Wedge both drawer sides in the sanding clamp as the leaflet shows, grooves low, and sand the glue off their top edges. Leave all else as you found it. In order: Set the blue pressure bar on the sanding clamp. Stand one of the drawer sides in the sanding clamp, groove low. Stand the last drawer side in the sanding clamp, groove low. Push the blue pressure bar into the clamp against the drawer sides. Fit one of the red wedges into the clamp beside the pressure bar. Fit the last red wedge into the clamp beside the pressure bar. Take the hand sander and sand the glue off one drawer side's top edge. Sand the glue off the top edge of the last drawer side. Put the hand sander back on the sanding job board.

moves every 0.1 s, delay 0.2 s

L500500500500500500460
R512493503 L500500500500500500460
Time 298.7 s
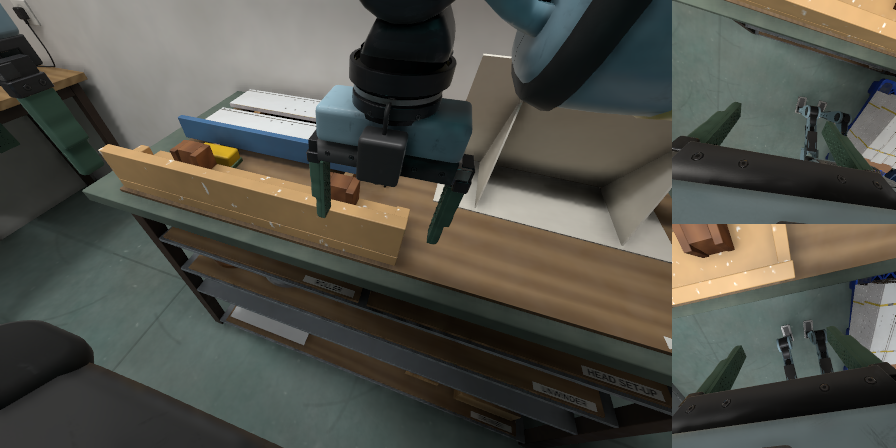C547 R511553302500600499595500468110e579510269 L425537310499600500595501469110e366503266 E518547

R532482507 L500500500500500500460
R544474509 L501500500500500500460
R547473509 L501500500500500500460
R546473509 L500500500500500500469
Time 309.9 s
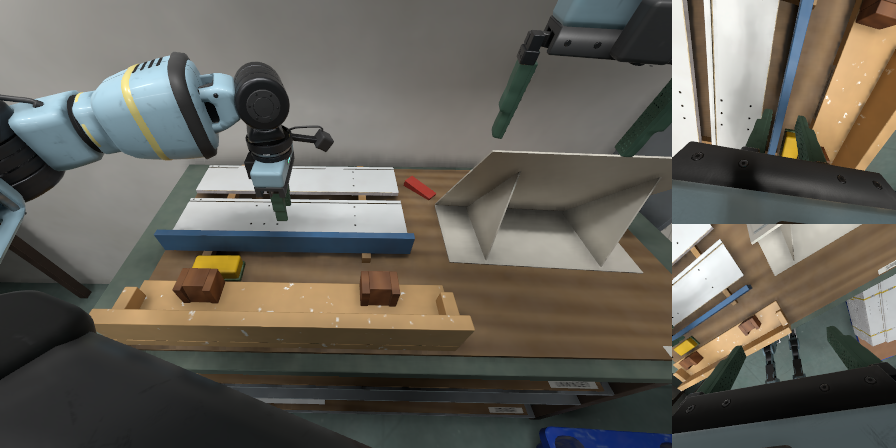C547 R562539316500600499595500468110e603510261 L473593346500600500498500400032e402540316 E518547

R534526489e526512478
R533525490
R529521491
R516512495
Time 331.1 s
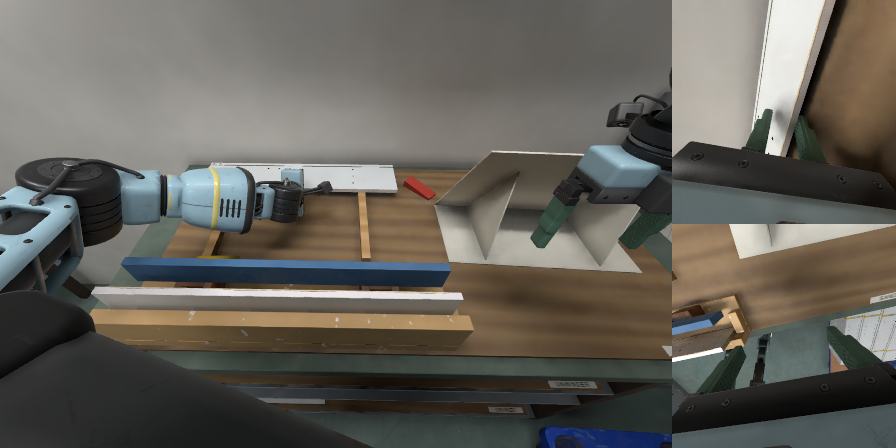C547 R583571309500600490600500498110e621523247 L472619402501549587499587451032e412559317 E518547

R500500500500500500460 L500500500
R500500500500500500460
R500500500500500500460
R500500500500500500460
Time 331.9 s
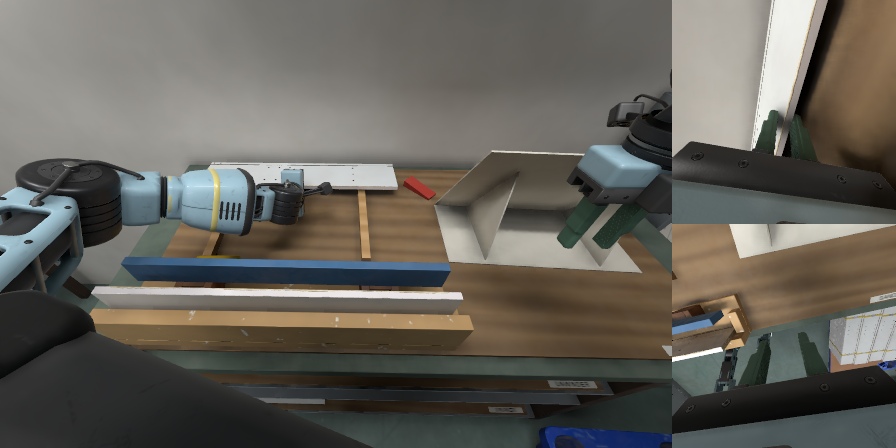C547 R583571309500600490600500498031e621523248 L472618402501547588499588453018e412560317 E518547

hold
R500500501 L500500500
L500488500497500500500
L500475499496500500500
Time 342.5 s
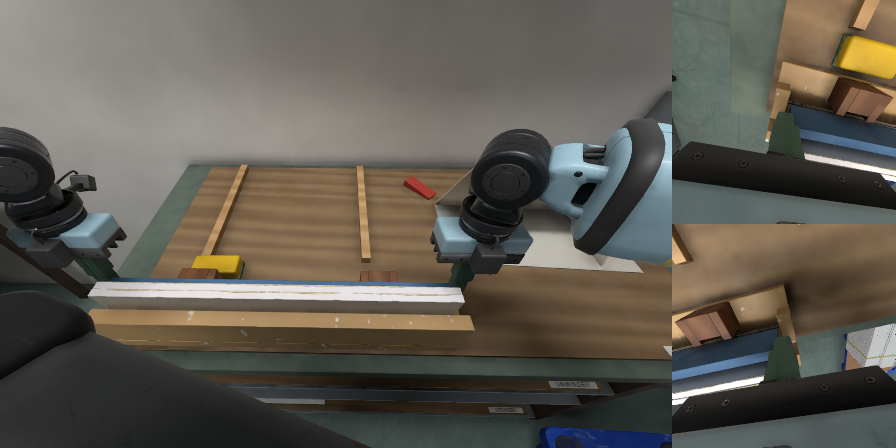C547 R549598307501599489600498497000e607533265 L404598310499599489600501500000e354544258 E518547

R496507499 L503507499
R496510499 L503510499
R496512499 L503512499
R496513499 L503513499
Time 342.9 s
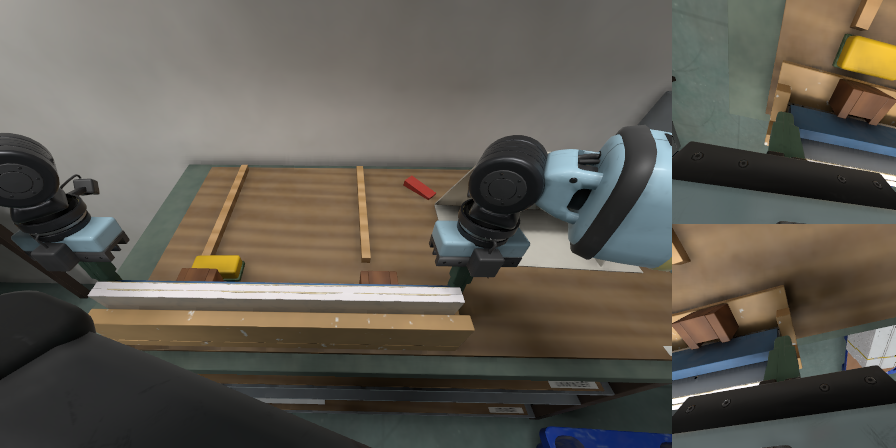C547 R549600307501599489600498497000e607534265 L404600310498599489600502500000e354544258 E518547

R496512499e499506501 L503512499e500504500
R496511499e499505501 L503511498
R495509498 L503508498
R496506498 L503506498
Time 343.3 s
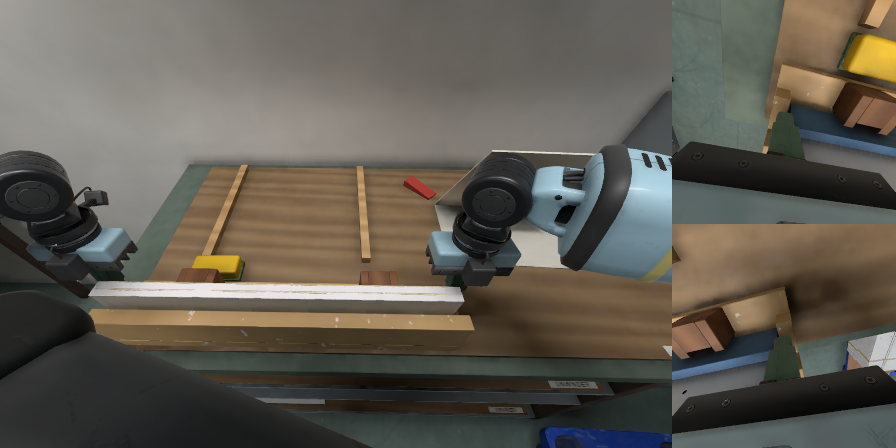C547 R549606307501599489600498497000e607537265 L404606310498599489600502500000e354545258 E518547

R496503497 L503504497
L503502496
hold
hold
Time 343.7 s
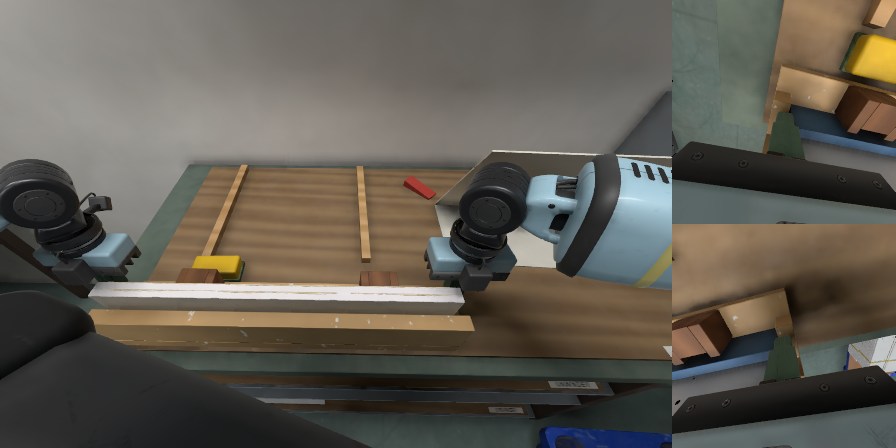C547 R549609307501599489600498497000e607539265 L404609310499599489600502500000e354545258 E518547

R502500498 L497500498
R508497500 L491497500
R511487501 L489486502
R509475502 L491475502
R507463501 L492464502
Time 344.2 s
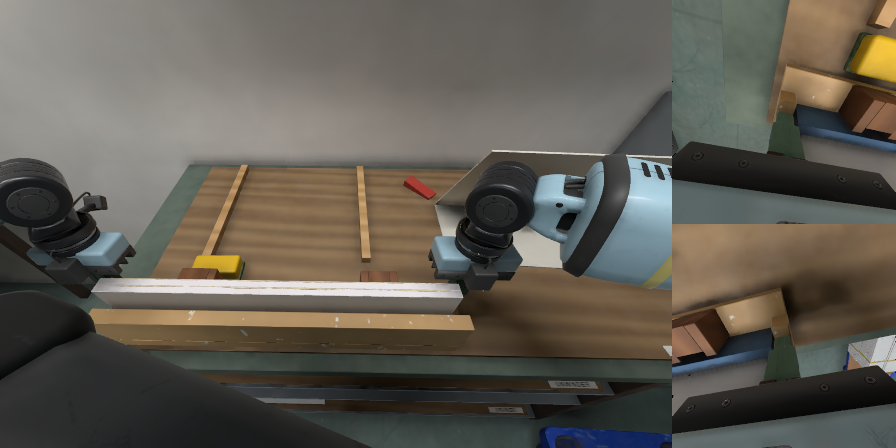C547 R551607307500599489600499497000e608539265 L402608310499599489600501500000e354545257 E518547

R505456500e503476494 L494456501
R505453500e502475494 L496453500
R505455500e501476494 L496456500
R503473499e501487496 L497473500
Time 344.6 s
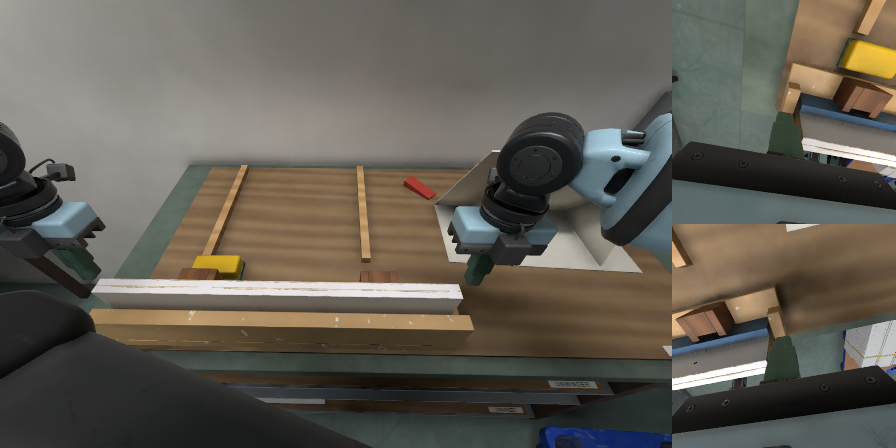C547 R554591308500599489600500497000e610531262 L399591310500599489600500500000e354545255 E518547

R500491500
hold
hold
R506484513502500500500
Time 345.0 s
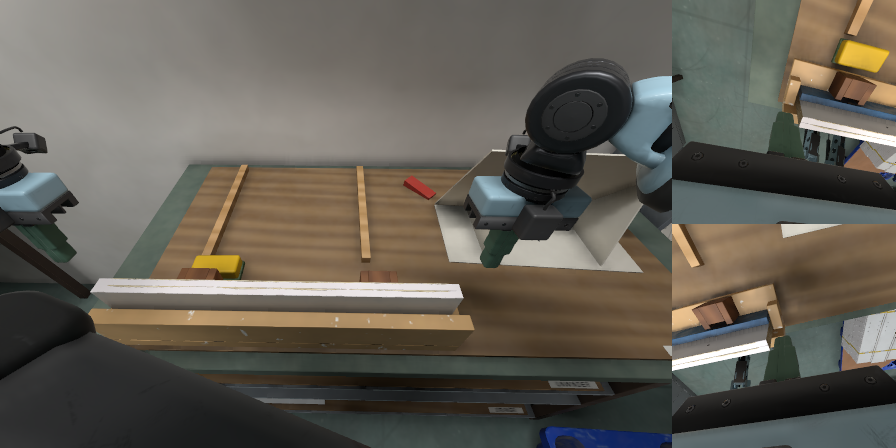C547 R555580308500599489600500497000e610525260 L398581310500599489600500500000e354545256 E518547

R513468526505500500500
R515462531506500500500
R514463531505500500500e490482502
R514463531505500500500
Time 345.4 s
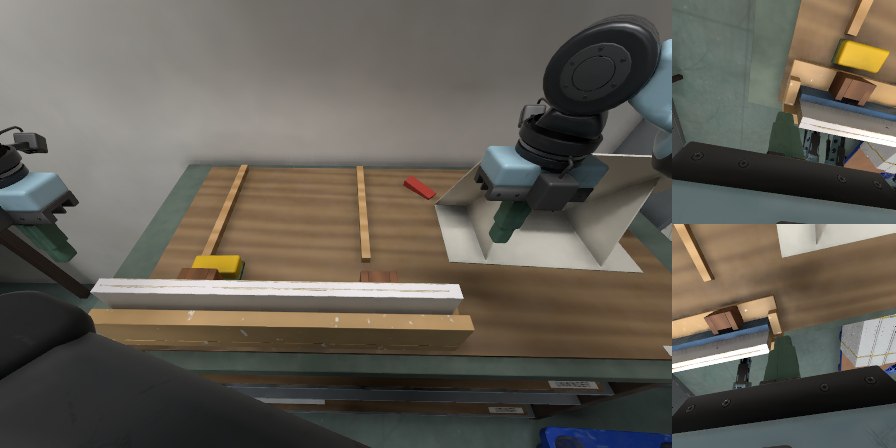C547 R559571315500600494600500497000e609522261 L398581310500599489600500500000e354545256 E518547

R514462531506500499500 L500500500
R514464530506500499500
R514464530506500500500
R513466528505500500500
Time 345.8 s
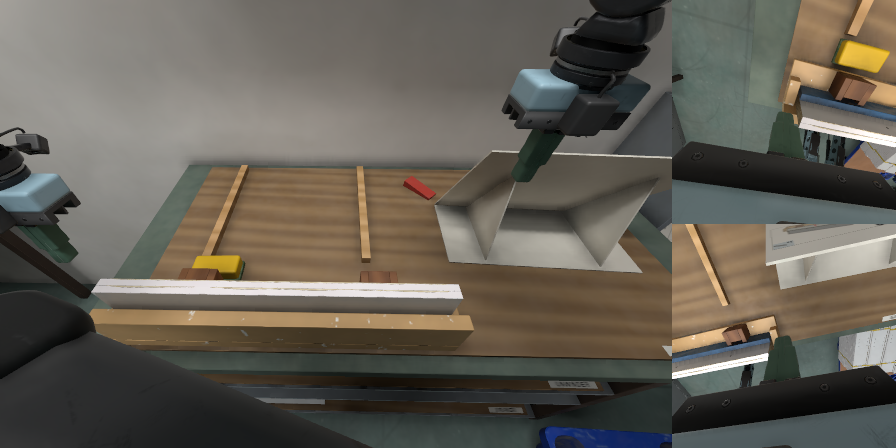C547 R565555329500600502600500497000e604516263 L398581310500599488600500500000e354545256 E518547

R511471524504500499500
R506483514503500499500
hold
R501500501
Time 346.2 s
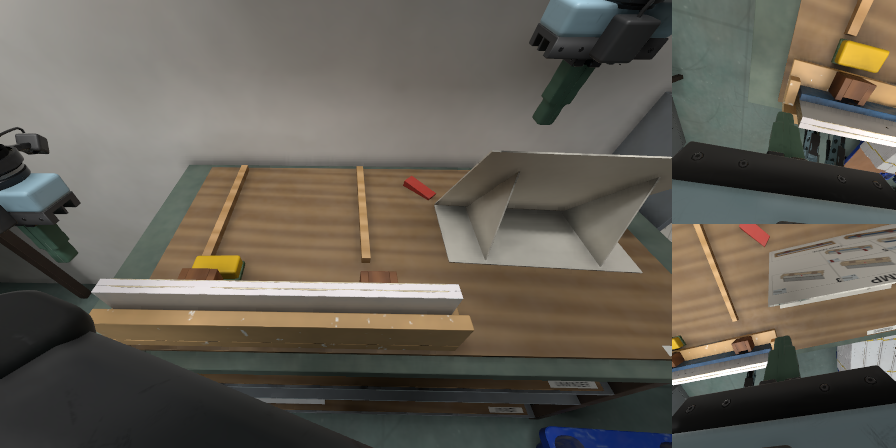C547 R570541340500600508600501497000e595511266 L398581310500599489600500500000e354545256 E518547

hold
hold
R499500500500500500540
R500500499500500500540
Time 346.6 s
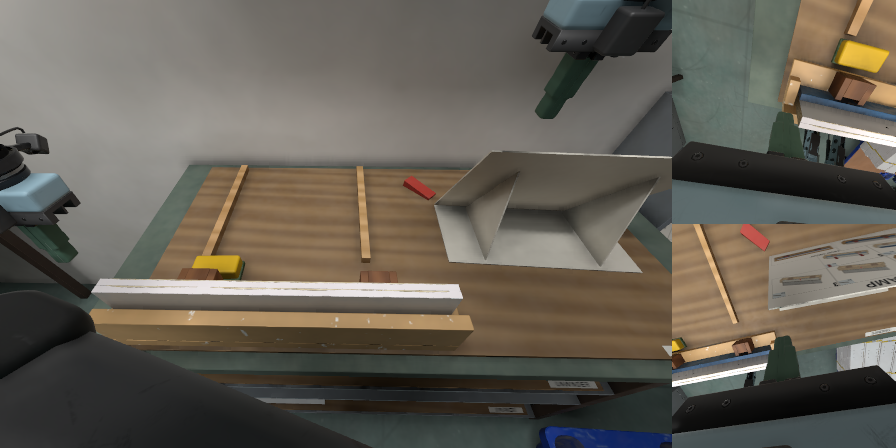C547 R571541341500600509600500497000e594510267 L398581310500599489600500500000e354545256 E518547

R500500499500500500540
R500500500500500500539
hold
hold
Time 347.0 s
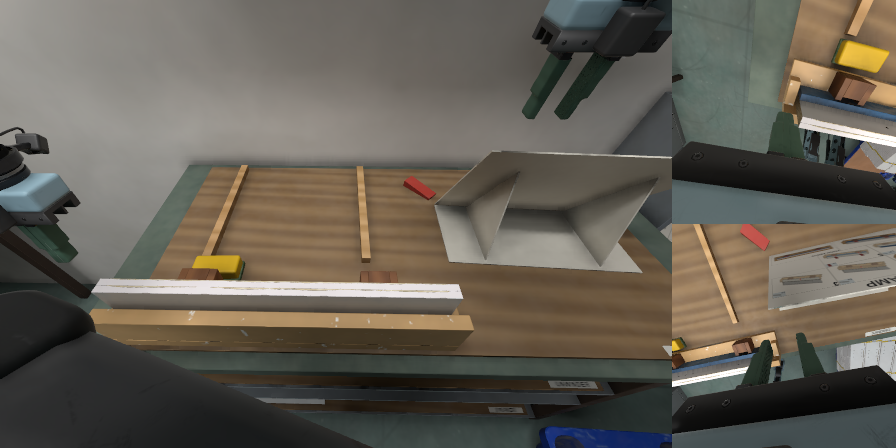C547 R571541340500600509600500497041e594510267 L398581310500599489600500500000e354545256 E518547

hold
hold
R500497500 L500497500e500496500
R500489500501500500500e499502503 L500490500501500500500e499481497
R499479499e497502505 L500482500e498466495
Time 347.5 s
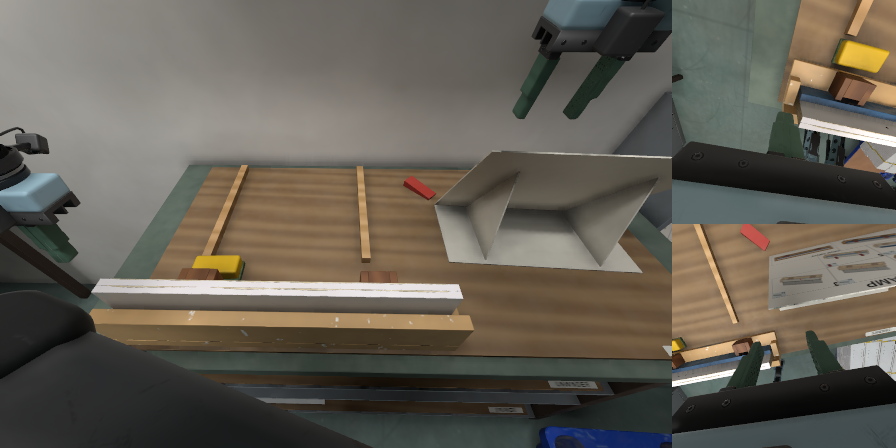C547 R571541341500600509600500497058e594510267 L398581310500599489600500500000e354545256 E518547

R500473498501500500500e492496504 L501477500501501499500e498460495
R500467499e488487502 L501471500e499460496
R500475499e487488501 L500476499500500500500e499469498
R499479500500500499500e487487499 L500480500e499474499
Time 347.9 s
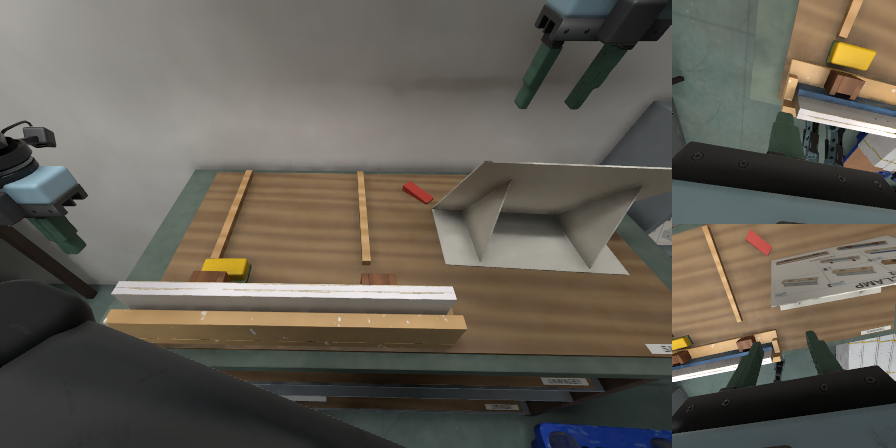C547 R572538344500599511600500498058e593518272 L399580315501600491600499499000e355541258 E518547

R500482501501500499500e488486498 L500483500e499477498
R500485500e487487497 L500485499500500500500e499479499
R500484500e481485497 L500483500e499477499
R500489501499500500500e475484496 L500486500499500500500e500478501
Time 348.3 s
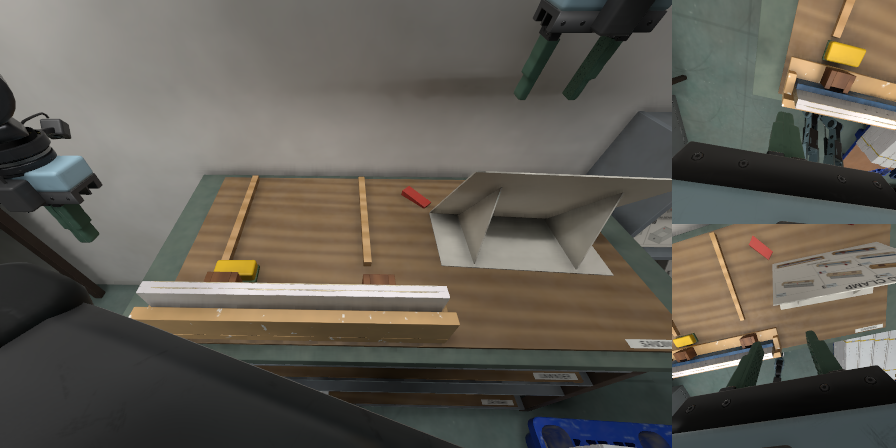C547 R574539350501599511600499498058e590521278 L401581320500600491600500500000e356538264 E518547

R501501503498500501500e474490497 L500495500498500501500e500485503
R501509504498500501500e484500501 L500502501498500501500e501494503
hold
hold
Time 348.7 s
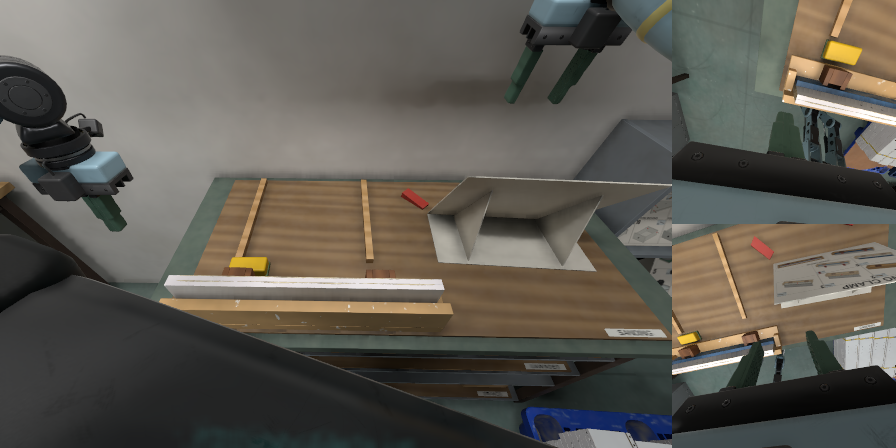C547 R577545360500600509600501498058e583524286 L404586330500599489600500500000e360539274 E518547

hold
hold
B500499501
B500497505
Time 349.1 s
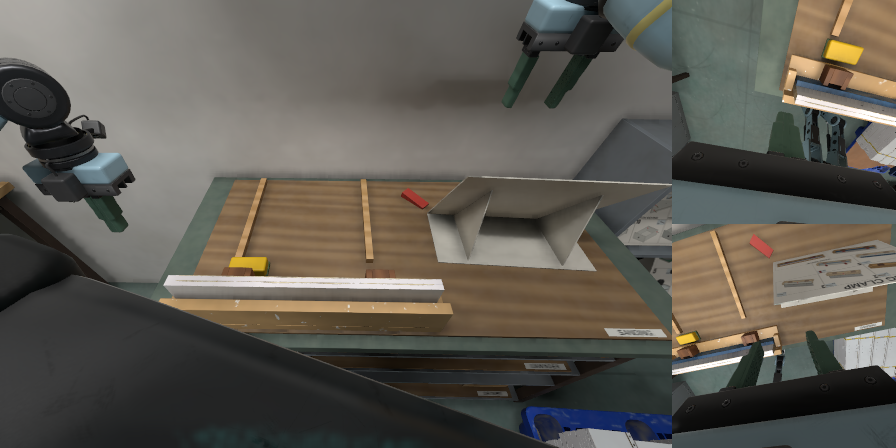C547 R577546360500600509600501498058e581524286 L404586329500599489600500500000e359538274 E518547

B499494511
B499490518
B499487524
B499484530
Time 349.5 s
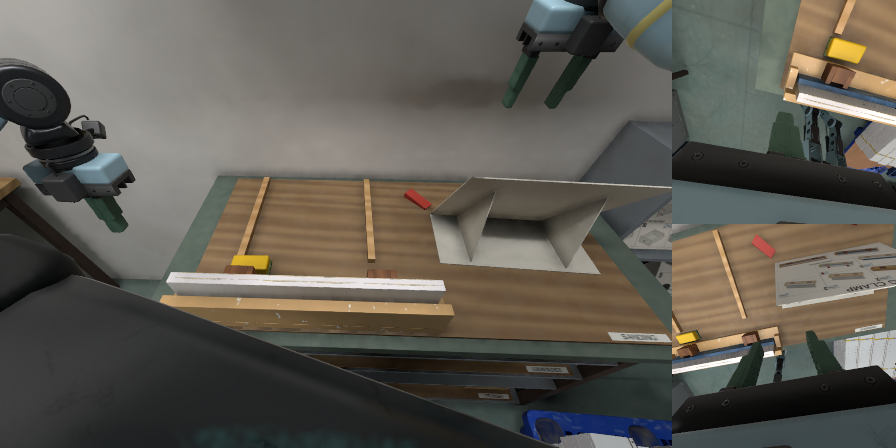C547 R577546359500600509600501498058e582524285 L404586329500599488600500500000e359538274 E518547

B498480536
L500500500 B498477541
B498475546
B498473550
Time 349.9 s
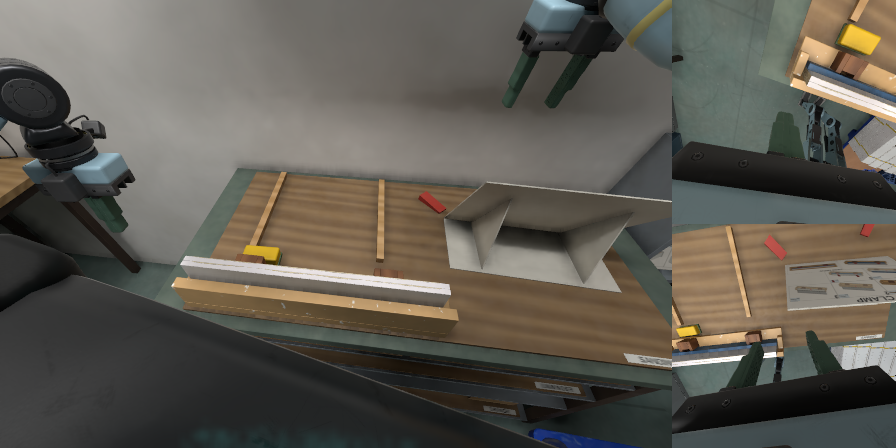C547 R577546359500600509600500498058e582524284 L404586329500599489600500500000e359538276 E518547

B498471555
B499468559
B499466562
B498465564
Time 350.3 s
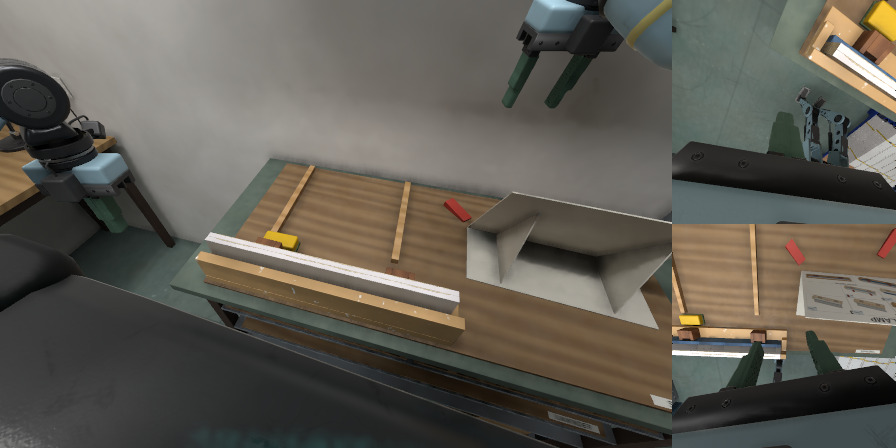C547 R577546359500600509600500498058e582524284 L404586329500599489600500500000e359538277 E518547

B498464567
B498463569
B498462570
B498461570
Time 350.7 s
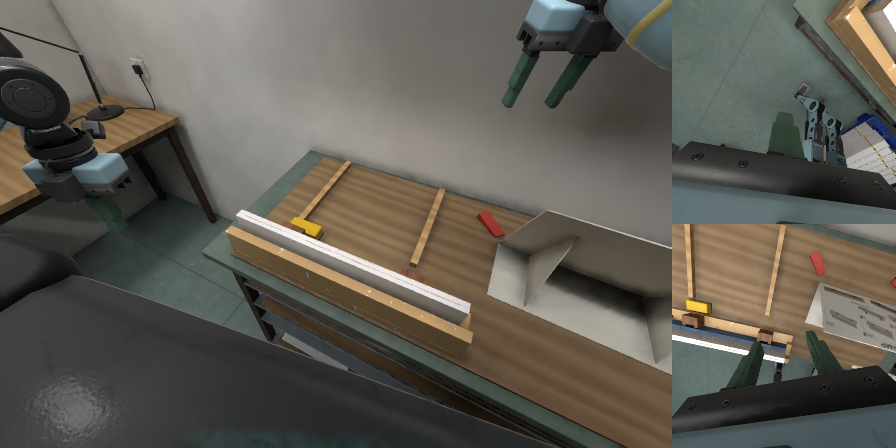C547 R577545359500600509600500498058e581524284 L404586329500599489600500500000e359538278 E518547

B498461570
B498462570
B499463568
B499464567
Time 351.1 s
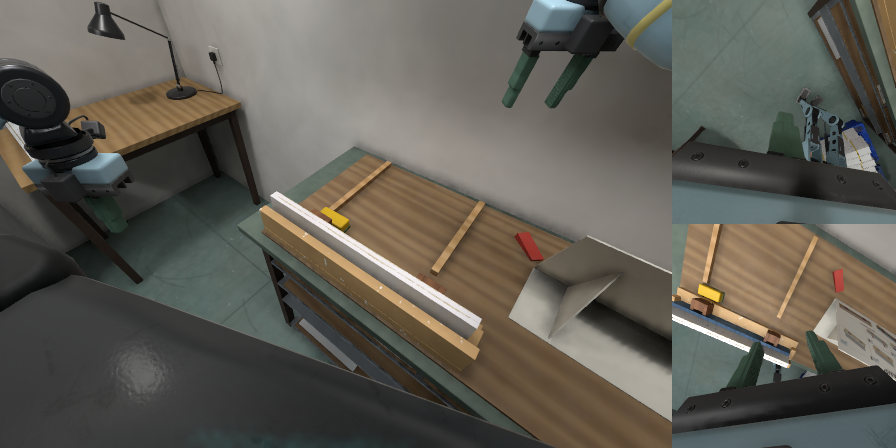C547 R577545359500600509600501498058e581524284 L404586329500599489600500500000e359538278 E518547

B498465565
B498467562
B498468559
B498470555
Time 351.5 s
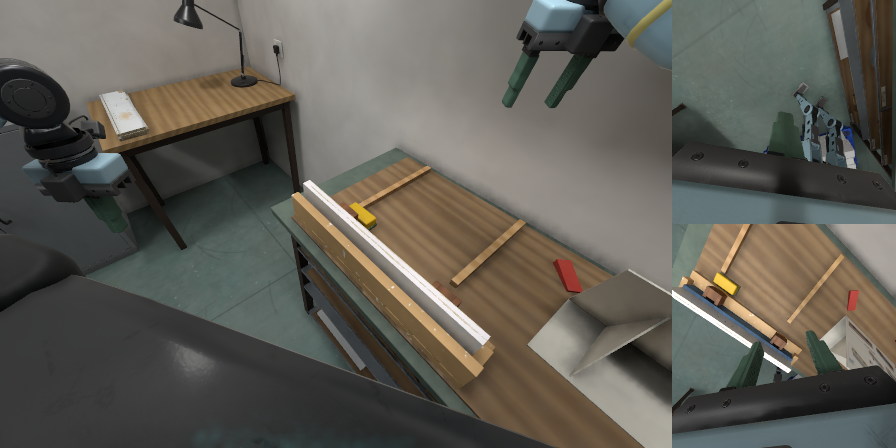C547 R577546359500600509600501498058e581524284 L404586329500599489600500500000e359538277 E518547

B498472551
B498475546
B499478541
B499481536
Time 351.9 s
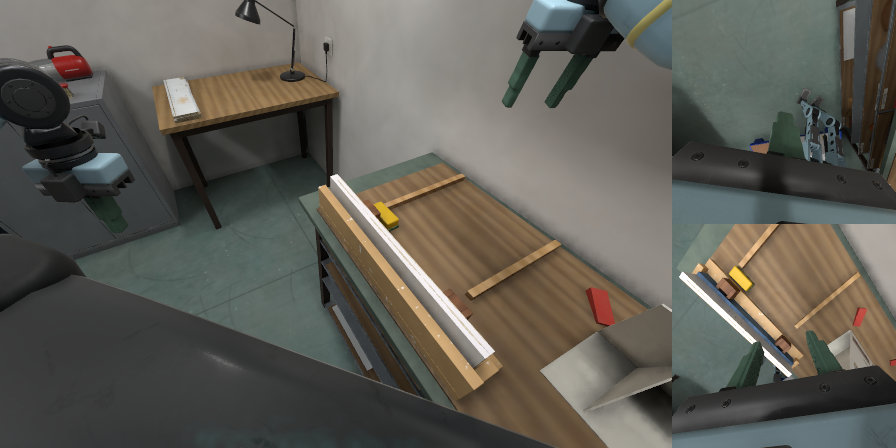C547 R577545359500600509600501498058e581524285 L404586329500599489600500500000e359538277 E518547

B499484530
B499487524
B499490518
B499493512
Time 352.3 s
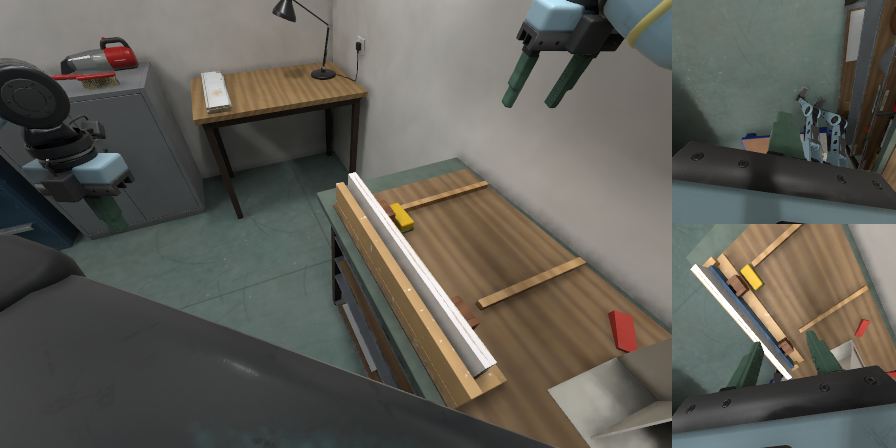C547 R577546359500600509600501498058e581524285 L404586329500599489600500500000e359538275 E518547

hold
hold
hold
hold
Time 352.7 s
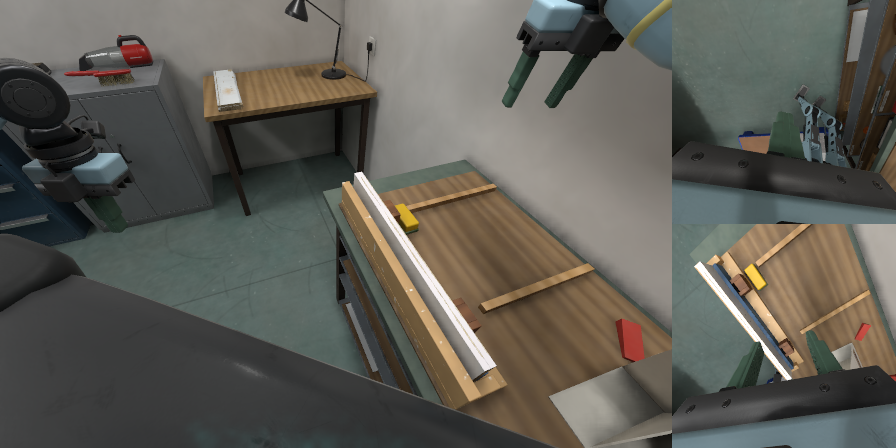C547 R577545359500600509600501498058e581524286 L404586329500599489600500500000e359538273 E518547

hold
hold
E488501
E461502
